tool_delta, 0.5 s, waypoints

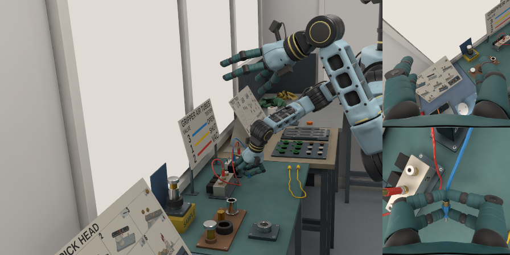R 180 678 1633, -25 92 31, 95 17 25, 0, tips 19 -6 109, 19 7 109, -19 10 108, -19 -10 108. L 119 179 1042, -73 48 50, 68 41 61, 112, tips 19 66 131, 19 -66 131, -19 -66 131, -19 66 131. Base. Camera 737, -2 27 96, 100 7 0

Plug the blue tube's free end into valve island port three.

R533465481536554462500t500508494i500487490m500491493r500510492 L500500500500500500500 B500500500
